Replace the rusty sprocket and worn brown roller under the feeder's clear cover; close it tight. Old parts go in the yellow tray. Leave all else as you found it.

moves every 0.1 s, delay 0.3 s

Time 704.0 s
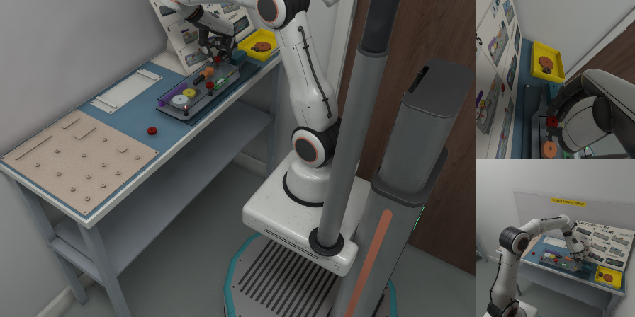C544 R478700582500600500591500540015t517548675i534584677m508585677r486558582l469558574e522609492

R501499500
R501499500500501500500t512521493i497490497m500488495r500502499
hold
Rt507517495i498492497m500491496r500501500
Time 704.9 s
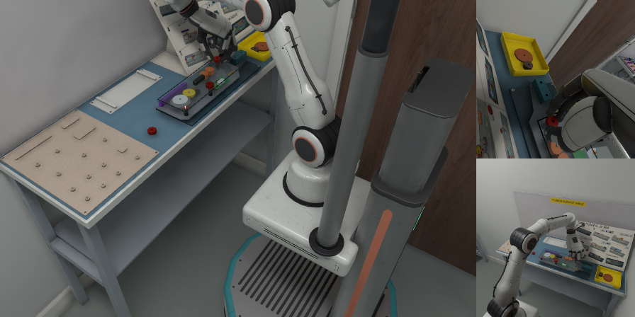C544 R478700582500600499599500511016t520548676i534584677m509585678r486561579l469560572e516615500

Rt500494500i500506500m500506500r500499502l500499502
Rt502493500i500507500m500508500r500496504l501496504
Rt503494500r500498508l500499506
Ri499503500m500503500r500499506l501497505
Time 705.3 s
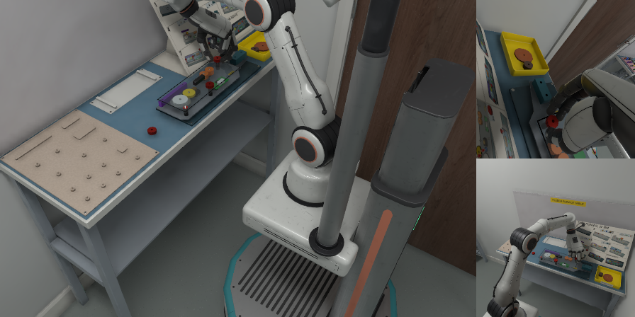C544 R478700582500600499599500511021t517545676i535588677m508588678r486560579l469560572e516615500

R501498499t502499501i499501501r500500504l501499507
R501490499r500500503
R501482499r500500503l501500505
R499479497r500500503
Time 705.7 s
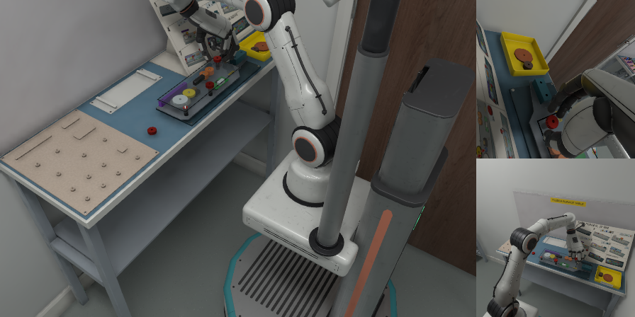C544 R478700582500600499599500511035t520539676i534594677m508595678r486557587l469556578e516615500

R497481494500498500500r500500503
R493488488500496500500r500500503l500500501
R489494480500494500500
R485499472500492500500
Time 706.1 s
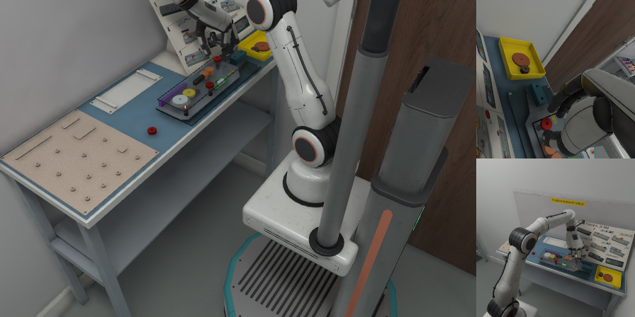C544 R478693581500600499599500511035t521538677i534595678m508595678r486557591l470555584e516614499

R481500466500490500500
R478499462500488500500
R475499458500487500500
R475500457500487500500
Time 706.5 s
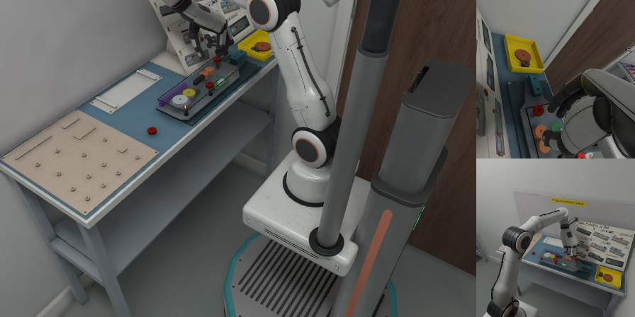C544 R472691572500600499598500522035t521539677i534595678m508595678r486557593l470555585e518611494

R474500456499486500500
R474500456499486500500
R475499457499486501500
R475500457499487501500
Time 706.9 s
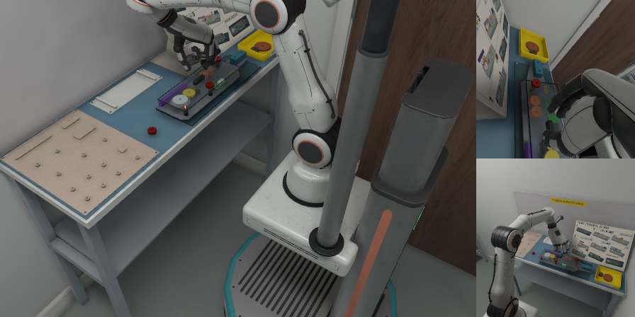C544 R462691554501600500591499540035t521539677i534595678m508595678r486557593l470555585e519607484

R475499457499487501500
R475500457499486500500
R475499458499486500500
R475499458499487501500
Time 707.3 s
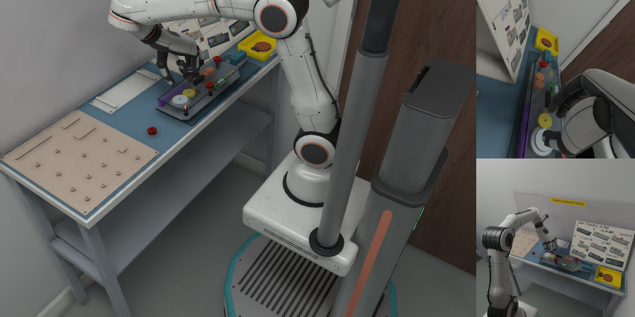C544 R450691534501600500581499559035t521539677i534595678m508595678r486557593l470555585e521605476

R476500459499487501500
R478504463499488501500
R482509470499490501500
R487518479499493501500
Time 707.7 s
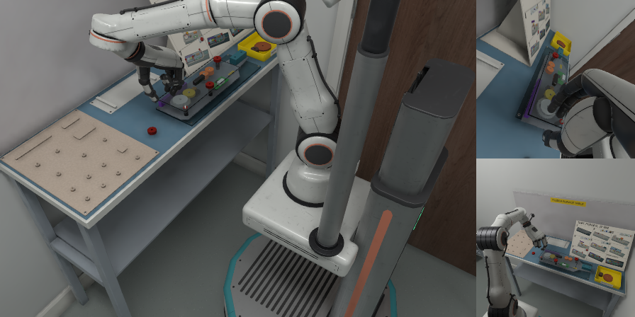C544 R440691516501600500567499574035t521539677i534595678m508595678r486557593l470555585e520605470

R492525487499496501500
R497525495499498501500
R500521499
R502512500
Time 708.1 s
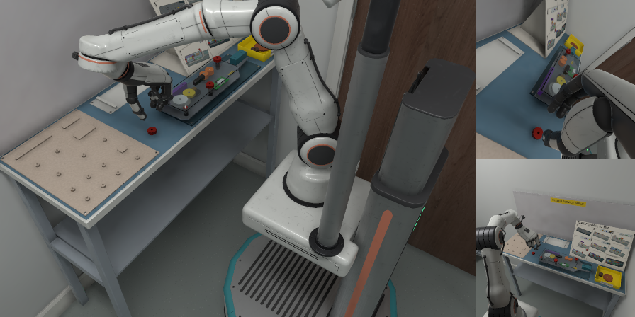C544 R432697503501600501557499582035t521539677i534595678m508595678r486557593l470555585e517606466

R502503500
hold
hold
hold
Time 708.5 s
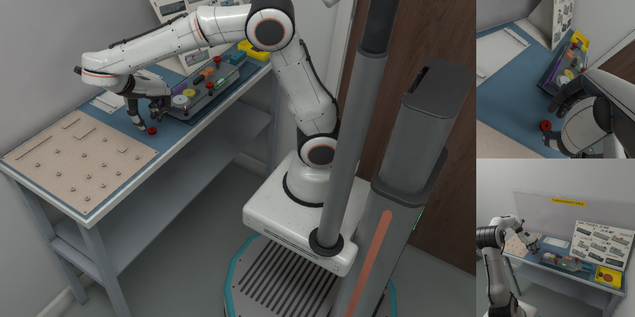C544 R432705502501600500556499583035t521539677i534595678m508595678r486557593l470555585e514607466

hold
R501506500
R502512499
R502514499
R502512499
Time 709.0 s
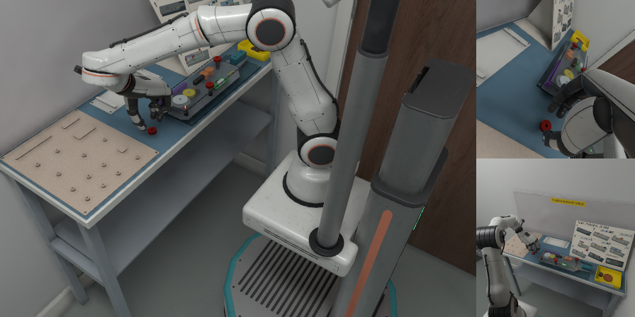C544 R432705502501600500556500583035t521539677i534595678m508595678r486557593l470555585e515607466

R501510500
R501508500
hold
hold
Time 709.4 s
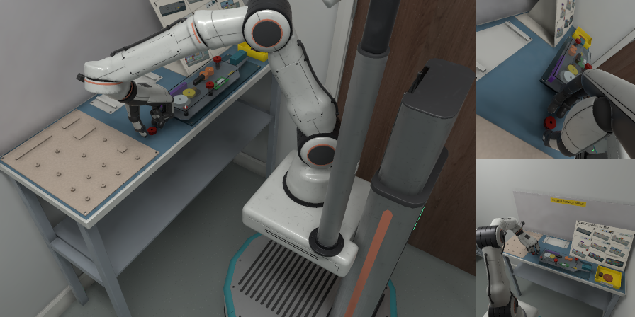C544 R432711502501600500556500583035t521539677i534595678m508595678r486557593l470555585e513608466

hold
R501500501t501503500i500497500m500498500
Rt501509500i500491500m500492500
Rt501511500i500489500m500489500
Rt500506499i500494499m501490500
Rt500506499i500496499m500495500
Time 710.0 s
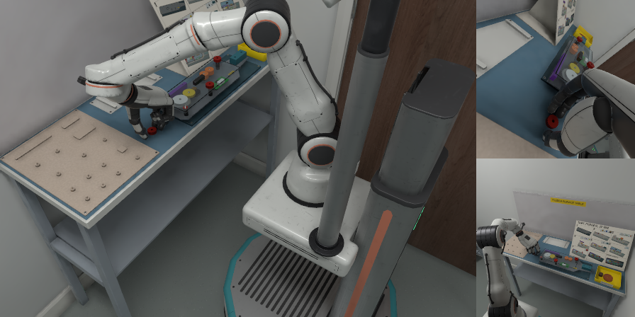C544 R432713502501600500556500583035t521539677i534594678m508595678r486557593l470555585e512608466

Rt500508498i500497499m500499499
Rt502519495i499492498m499495497r499500497l501501497
Rt503529490i498487496m499489494r499500496l501501496
R502498500t503530489i497486495m499487494r500500496
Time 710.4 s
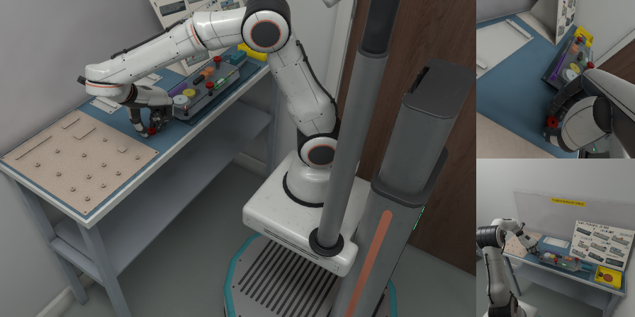C544 R432713502500600500556500583020t521544677i534585678m509585678r486557593l470555585e512608466

R502492500i497485495m500486494r500500496l501501496
R501484501r500501496
R501473501r500501496l501501497
R501465501r500501496l500501497
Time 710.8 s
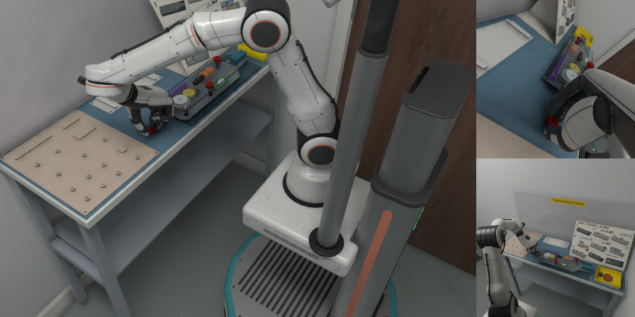C544 R432713502501600500556500583015t522549676i534584678m508586677r486557589l470556581e512608466

R503462501500498500500
R505467502500496500500t502526491m499487495r500501496l500501497
R510476505500492500500
R514486508500488499500t502525491i497486495r499501497l500501497
